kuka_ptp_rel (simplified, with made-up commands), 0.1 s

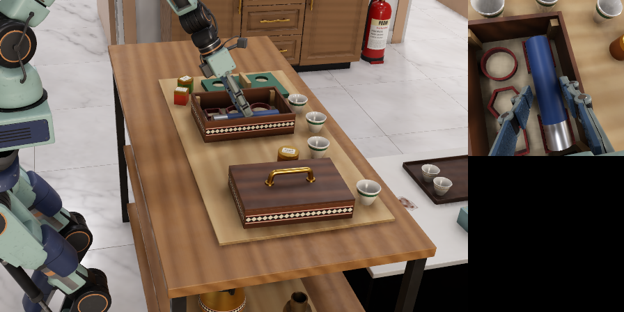R joints -18 42 -10 106 -52 18 62, 619 4 72, 41 -28 -87, -11 -96 26, 49. Torso joints 349. Base. Camera -19 -1404 897, 34 77 -54, 93 -38 4

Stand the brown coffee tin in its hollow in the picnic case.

PTP_REL {A1 5.78, A2 -2.28, A3 5.56, A4 -0.34, A5 2.61, A6 1.75, A7 -8.12}
